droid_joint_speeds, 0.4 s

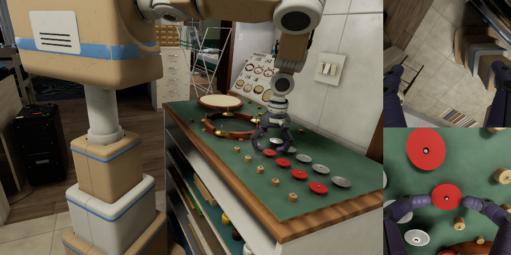R joints 68 91 -106 103 -53 -8 -17, 199 -548 912, 0 0 -100, -46 89 0, 42, tips 0 -29 130, 0 29 131. L joints -10 147 23 125 -52 44 -111, 293 339 1244, 0 0 -100, 0 -100 0, 126, tips 0 75 146, 0 -74 147. Torso joints 643. Base. Camera -533 -633 1290, 81 43 -40, 47 -88 3

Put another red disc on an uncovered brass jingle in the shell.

[-0.02, -0.02, -0.01, -0.03, 0.02, 0.01, 0.00, 0.69, 0.000, 0.005, 0.000, 0.000, -0.008, 0.000, 0.00, 0.00, 0.00, 0.00, 0.00, 0.00, 0.00, 0.00, 0.000, 0.000, 0.000, 0.000, 0.000, 0.000, 0.000, 0.000, 0.000, 0.000]
